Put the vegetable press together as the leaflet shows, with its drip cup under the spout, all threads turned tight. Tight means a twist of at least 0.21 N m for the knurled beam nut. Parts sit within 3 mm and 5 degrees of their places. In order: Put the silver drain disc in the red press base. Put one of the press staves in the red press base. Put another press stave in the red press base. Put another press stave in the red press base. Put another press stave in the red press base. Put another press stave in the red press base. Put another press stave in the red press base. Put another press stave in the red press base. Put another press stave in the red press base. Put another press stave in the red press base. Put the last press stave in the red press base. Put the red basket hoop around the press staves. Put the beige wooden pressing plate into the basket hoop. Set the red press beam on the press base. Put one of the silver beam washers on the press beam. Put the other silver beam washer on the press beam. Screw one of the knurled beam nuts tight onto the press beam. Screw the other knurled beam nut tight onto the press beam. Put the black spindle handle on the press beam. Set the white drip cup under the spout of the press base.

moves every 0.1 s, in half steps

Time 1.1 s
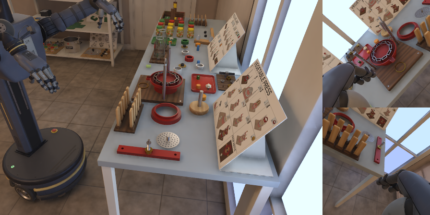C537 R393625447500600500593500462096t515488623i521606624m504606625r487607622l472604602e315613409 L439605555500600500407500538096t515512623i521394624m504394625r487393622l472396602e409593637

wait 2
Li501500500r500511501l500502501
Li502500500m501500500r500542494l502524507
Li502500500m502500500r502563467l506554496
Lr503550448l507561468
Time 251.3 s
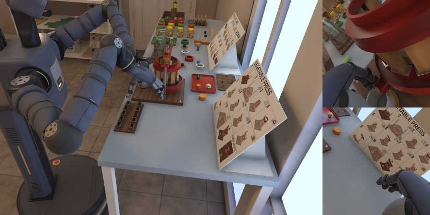C537 R491625433500600500599500514096t515488623i521606624m504606625r487607622l472604602e442613362 L484663525501600500454500411044t515484624i524425626m507425625r490457556l478458551e439586570

Lt501493499i499504499m500503499
L500500500t500498500i500501500m500501500
Lt500501500i500499500m500499500
Lt500502500i500498500m500498500
Lt500503500i500497500m500497500
L500496500t500504500i500496500m500496500
L500484500t500507500i500492500m500493500r500500503l500502504
L498466501t500505500m500494500r500501504l500501503
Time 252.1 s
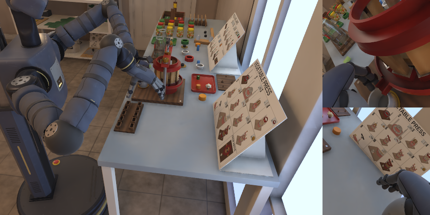C537 R491625433500600500599500514096t515488623i521606624m504606625r487607622l472604602e442613362 L484662525501600500454500411053t515488624i524420626m507420625r490457557l478459551e438585570

L484444504r500502507l501502505
L469426506r500501504e464458515
L455416506r500499503l500500502e457452519
L448414506r500500502l500500502e455456520
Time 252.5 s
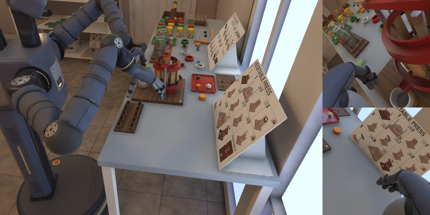C537 R491625433500600500599500514096t515488623i521606624m504606625r487607622l472604602e442613362 L477645526502600499454500411060t515491624i524416626m507416625r490458563l478460556e431577573

L450416506l500501502e451456519
L454424507r500500502l501501503e444446507
L465442506r500500502e451454502
L476462503r500501501
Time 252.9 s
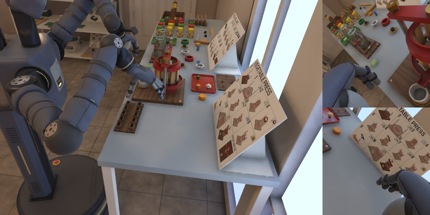C537 R490625433500600500599500514096t515488623i521606624m504606625r487607622l472604602e442613362 L468630528502600500454500411060t515491624i524416626m507416625r490459566l479461559e420567575

L489482501r500501501
hold
L500500500
hold
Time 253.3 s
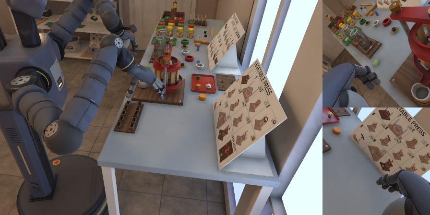C537 R491625433500600500599500514096t515488623i521606624m504606625r487607622l472604602e442613362 L467629528501600500454500411060t515491624i524416626m507416625r490460566l479461560e419566576

hold
hold
hold
hold
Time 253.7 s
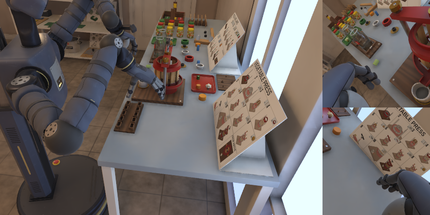C537 R491625433500600500599500514096t515488623i521606624m504606625r487607622l472604602e442613362 L467629528501600500454500411060t515491624i524416626m507416625r490460566l479461560e419566576

hold
hold
hold
hold
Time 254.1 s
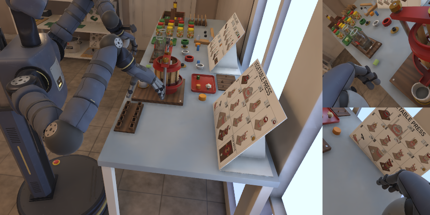C537 R490625433500600500599500514096t515488623i521606624m504606625r487607622l472604602e442613362 L467629528501600500454500411060t515491624i524416626m507416625r490460566l479461560e419566576

done
